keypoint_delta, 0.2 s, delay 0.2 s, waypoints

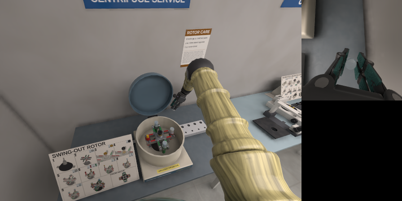R 218 757 874, -40 92 2, 2 -1 100, 27. Base. Camera 855, 0 62 79, 100 0 0

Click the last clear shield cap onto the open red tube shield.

R519440427499500518505500494 B500500500
